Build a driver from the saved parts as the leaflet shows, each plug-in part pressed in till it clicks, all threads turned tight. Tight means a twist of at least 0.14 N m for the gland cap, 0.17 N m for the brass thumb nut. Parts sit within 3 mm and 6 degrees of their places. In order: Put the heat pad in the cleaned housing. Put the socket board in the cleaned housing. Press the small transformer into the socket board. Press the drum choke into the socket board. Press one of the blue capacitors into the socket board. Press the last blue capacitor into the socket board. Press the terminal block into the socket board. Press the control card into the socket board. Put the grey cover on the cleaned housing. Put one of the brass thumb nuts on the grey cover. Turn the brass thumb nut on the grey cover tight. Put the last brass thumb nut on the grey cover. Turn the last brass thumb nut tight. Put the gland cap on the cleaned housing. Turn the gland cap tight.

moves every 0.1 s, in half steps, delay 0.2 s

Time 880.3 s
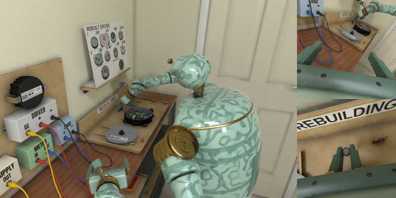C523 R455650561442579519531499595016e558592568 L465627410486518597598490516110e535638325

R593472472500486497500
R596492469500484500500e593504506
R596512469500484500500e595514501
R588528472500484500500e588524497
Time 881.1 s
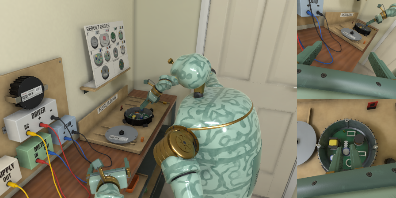C523 R494643551439579507511499599016e596593572 L465627410486518597598490516110e535638325

hold
R501500499
hold
R500502500
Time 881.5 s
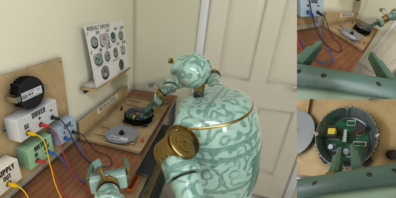C523 R499646549438578505508500600016e601595571 L466627410486518597598490516110e535638325

R499516499500500497500
R499530499499500496500
R497532500
R500528500
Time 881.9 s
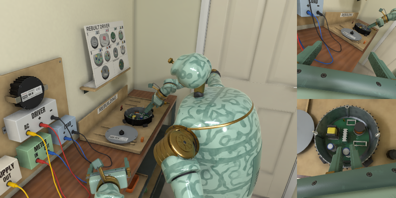C523 R499647549439579505508500600016e600595571 L466627410486518597598490516110e535638325

R500526500
R501526501
R503526500
R503536500
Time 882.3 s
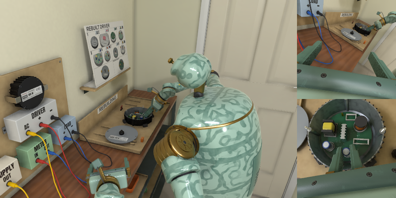C523 R499654549440580504508500600016e599597571 L466627410486518597598490516110e535638325

hold
hold
R497502503500500500500
hold
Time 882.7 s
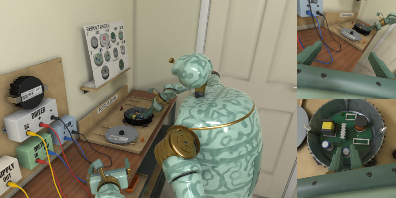C523 R499655549437578505508500600016e600598571 L466627410486518597598490516110e535638325

hold
hold
hold
R500498500500500497500
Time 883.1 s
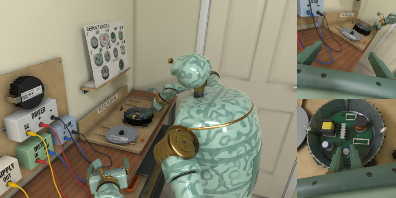C523 R499655549437578505507500600016e600598571 L466627410486518597598490516110e535638325

R500494500500502494500
R500492500
R500494500500500500500
hold
